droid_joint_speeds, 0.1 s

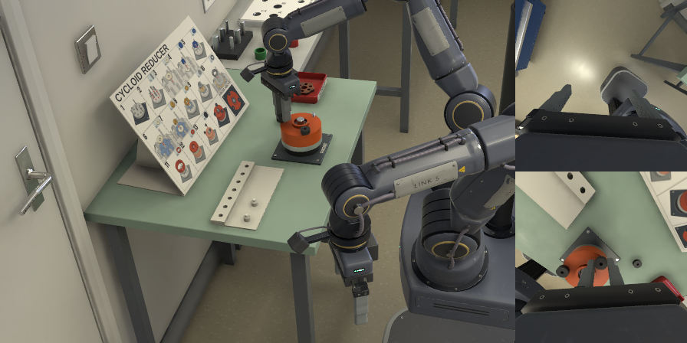R joints 2 32 15 83 -29 72 -27, 517 -192 101, 0 0 -100, 76 -65 0, 23. L joints 7 -21 -27 105 -26 84 -4, 202 461 200, 0 0 -100, 47 -88 0, 110. Torso joints 405. Base. Camera -10 1367 1186, 29 -74 -61, -95 -30 -9

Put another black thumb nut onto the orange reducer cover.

[-0.25, -0.05, -0.40, 0.01, 0.25, -0.10, 1.82, 1.00, 0.00, 0.00, 0.00, 0.00, 0.00, 0.01, 0.00, 0.00, -0.002, 0.000, 0.000, 0.00]
